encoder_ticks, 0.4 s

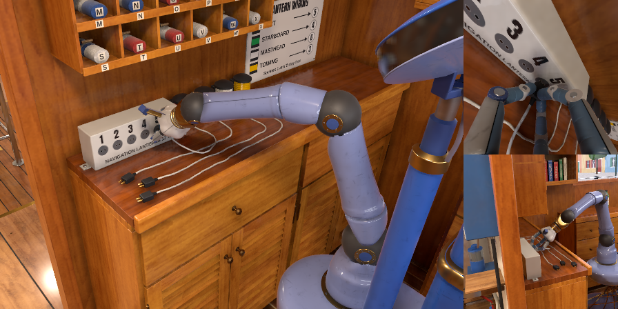R joints -31 15 -6 93 -47 36 127, 652 155 69, 77 -14 -62, 13 -92 37, 10, tips 0 -18 145, 2 1 137, -15 10 145. Torso joints 290. Base. Camera -247 764 691, 59 -59 -55, -68 -73 4
1700,2219,1978,3101,1516,2463,3492,10,0,-18,145,2,1,137,-15,10,145,290,0,0,2048

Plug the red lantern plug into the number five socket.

1708,2237,1977,3080,1523,2457,3484,4,0,5,133,-9,-6,129,13,-8,125,290,0,0,2048
